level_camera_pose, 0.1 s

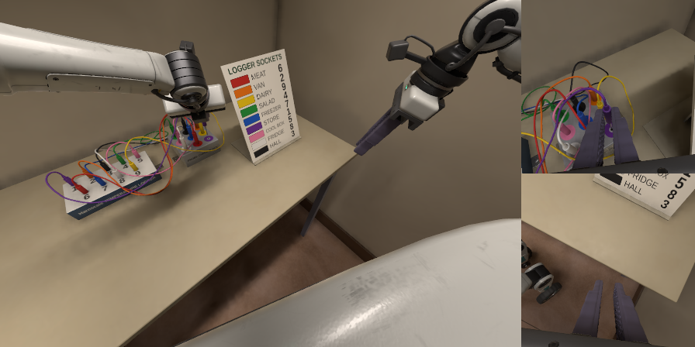R 259 301 347, -22 97 14, 51 0 86, 18. L -179 305 489, -21 71 68, 95 -1 30, 12. Base. Camera 1303, 0 76 65, 100 0 0
R565575337478597514551500586018 L455576372479571568595499530012 B500500500

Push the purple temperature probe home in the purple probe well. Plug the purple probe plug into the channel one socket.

L455579373479571568595499530000
